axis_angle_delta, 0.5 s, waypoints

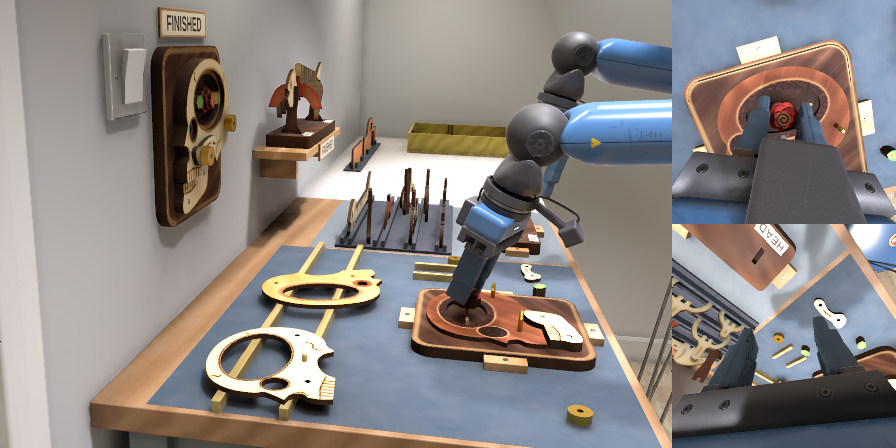R 325 -159 136, 26 6 -96, -79 58 -17, 62. L 425 168 53, 31 -15 -94, -43 -91 0, 32. Camera 454 1082 371, 15 -95 -25, -99 -17 3

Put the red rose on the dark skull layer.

right position: 0.0 0.0 0.0
left position: 0.0 -0.1 -0.4; rotation: -0.37 0.02 -0.93 0.6; gripper: 2.9
